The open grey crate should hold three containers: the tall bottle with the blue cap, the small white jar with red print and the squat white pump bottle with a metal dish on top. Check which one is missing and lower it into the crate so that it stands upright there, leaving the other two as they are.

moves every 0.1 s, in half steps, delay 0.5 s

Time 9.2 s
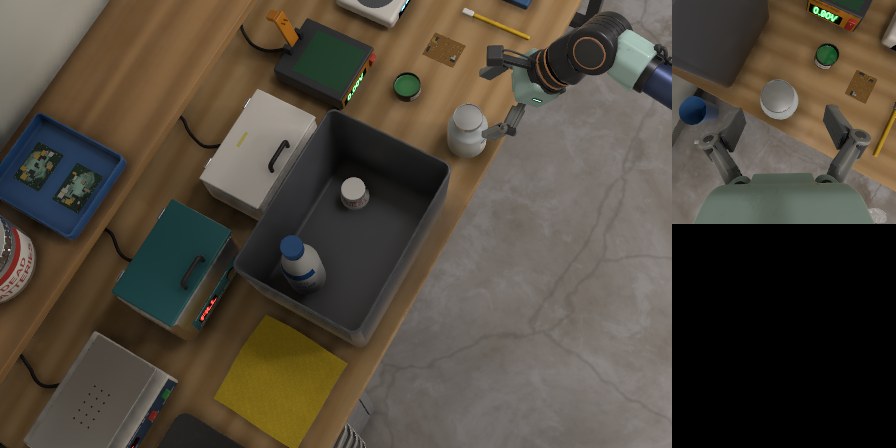C570 R525818412436577500501500600096e621765363

R489548488
R478556491
R472550495
R473538500
R477528499
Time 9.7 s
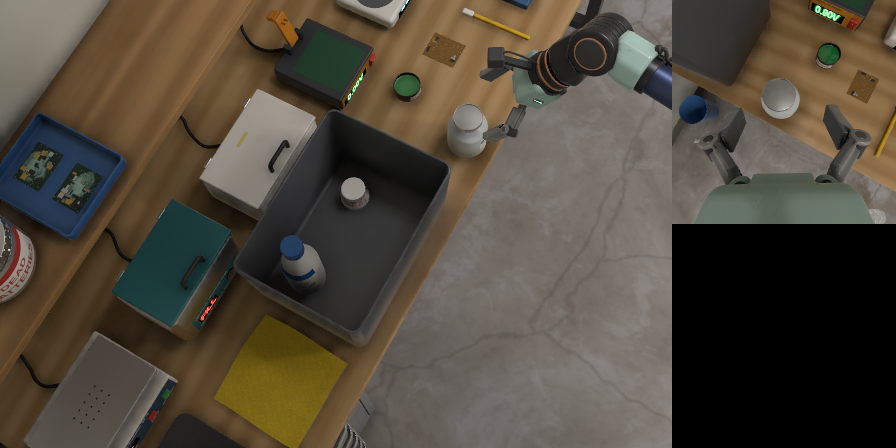C570 R525820412436577500500500600096e621765363

R483518501
R494510500
hold
hold
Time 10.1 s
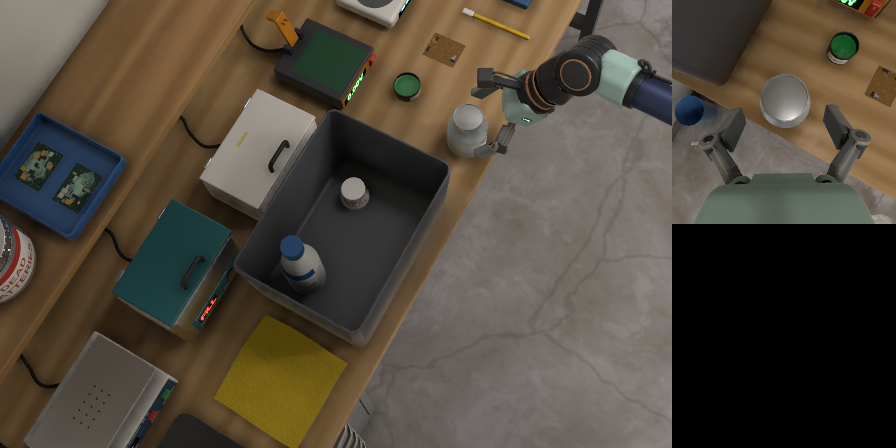C570 R520831410436577500500500600096e616766367

hold
R500500500500500500460
R500500500500500500460
R500500500500500500460
